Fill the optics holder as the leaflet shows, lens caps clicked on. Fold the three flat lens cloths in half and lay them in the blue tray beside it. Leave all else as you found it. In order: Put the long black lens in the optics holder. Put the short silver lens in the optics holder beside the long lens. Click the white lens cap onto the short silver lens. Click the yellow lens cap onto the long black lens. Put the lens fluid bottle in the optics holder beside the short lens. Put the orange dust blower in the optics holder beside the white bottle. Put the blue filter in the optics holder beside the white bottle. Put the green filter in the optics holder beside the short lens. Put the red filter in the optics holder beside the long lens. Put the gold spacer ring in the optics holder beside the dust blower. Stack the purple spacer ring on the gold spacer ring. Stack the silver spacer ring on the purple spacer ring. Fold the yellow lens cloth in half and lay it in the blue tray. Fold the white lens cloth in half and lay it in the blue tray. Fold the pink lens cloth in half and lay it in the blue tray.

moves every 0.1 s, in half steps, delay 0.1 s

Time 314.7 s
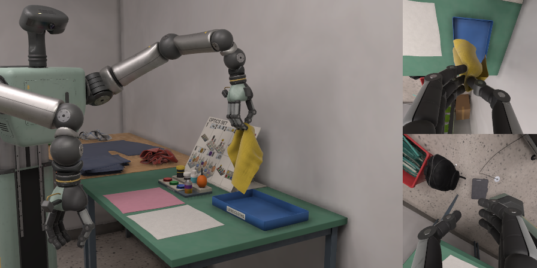C510 R416619523500600500404500526033t500474645i523524647m500525647r477524647e348524545 L537564649517599498585487550000t500504642i523486647m500487648r477486646e469494701

hold
hold
hold
hold
hold
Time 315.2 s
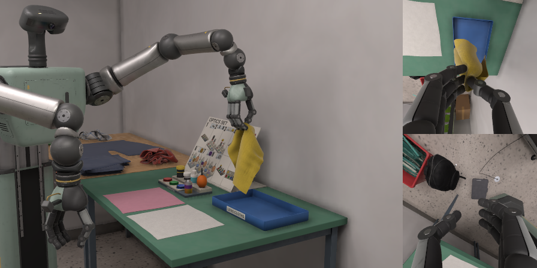C510 R416619523500600500404500526033t500474645i523524647m500525647r477524647e348524545 L537564649517599498585486550000t500504642i523486647m500487648r477486646e469494701

hold
hold
hold
hold
hold
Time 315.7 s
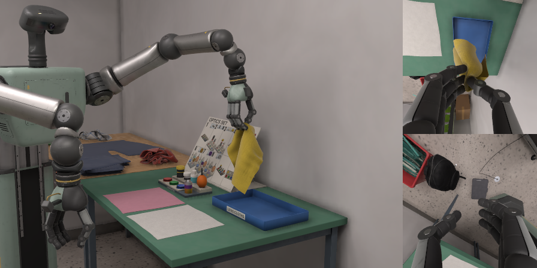C510 R416619523500600500404500526033t500474645i523524647m500525647r477524647e348524545 L537564649517599498585486550000t500504642i523486647m500487648r477486646e469494701

hold
hold
hold
hold
hold
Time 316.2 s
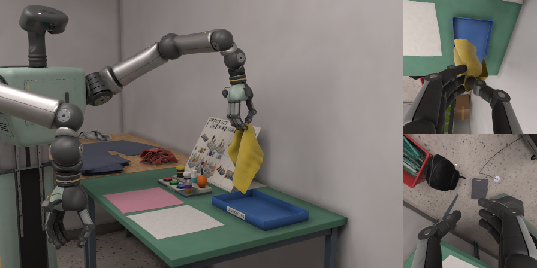C510 R416619523500600500404500526033t500474645i523524647m500525647r477524647e348524545 L537564649517599498585486550000t500504642i523486647m500487648r477486646e469494701

hold
hold
hold
hold
hold
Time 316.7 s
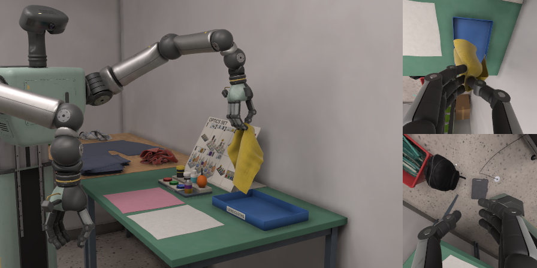C510 R416619523500600500404500526033t500474645i523524647m500525647r477524647e348524545 L537564649517599498585487550000t500504642i523486647m500487648r477486646e469494701

hold
hold
hold
hold
hold
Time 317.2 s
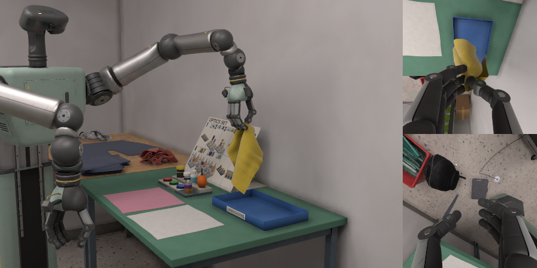C510 R416619523500600500404500526033t500474645i523524647m500525647r477524647e348524545 L537564649517599498585486550000t500504642i523486647m500487648r477486646e469494701

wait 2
R494496511500502500500 L485494496500506500500
R489494520500504500500 L476490490502510500500
R486492525500504500500 L470488489502512500500
R486490527500504500500e489490498 L465486488502514502500
R485490531500506500500e490480500 L461486486500516502500e491484497
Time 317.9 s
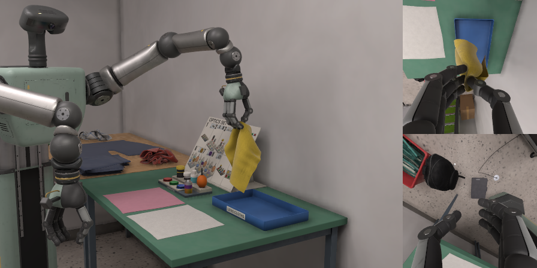C510 R414618528500600500404500529033t500474645i523524647m500525647r477524647e344522544 L531562647516599498590486542000t500504642i523486647m500487648r477486646e468492702

R483490533500506500500e487484498 L461486484500516502500e486476498
R482490536500506500500e485492496 L457488487502518502500e487480498
R482490536500506500500 L453488484502520502500e490486500
R482490538500508500500 L451492486502520502500
R482488540502508500500 L449494486502520502500
